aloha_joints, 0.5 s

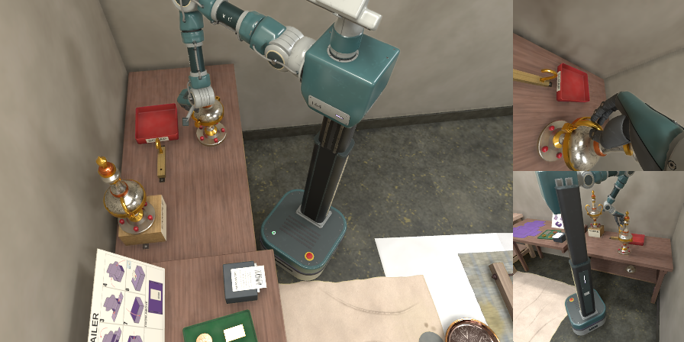R joints -2 101 -63 122 37 -72 135, 147 -521 988, -35 -5 -93, 9 -100 2, 12, tips 15 33 125, 24 59 126, 6 60 126, -10 43 56, -22 42 51. Torso joints 906. Base. Camera 813 269 2165, -42 -30 -86, -59 81 0
[-0.027, 1.765, -1.098, 2.123, 0.642, -1.262, 2.362, 0.12, 0.015, 0.033, 0.125, 0.024, 0.059, 0.126, 0.006, 0.060, 0.126, -0.010, 0.043, 0.056, -0.022, 0.042, 0.051, 0.906, 0.000, 0.000, 0.000]

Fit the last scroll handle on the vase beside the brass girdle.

[-0.027, 1.764, -1.099, 2.123, 0.641, -1.262, 2.362, 0.26, 0.015, 0.027, 0.124, 0.024, 0.066, 0.126, 0.006, 0.066, 0.125, -0.010, 0.040, 0.063, -0.022, 0.040, 0.056, 0.906, 0.000, 0.000, 0.000]
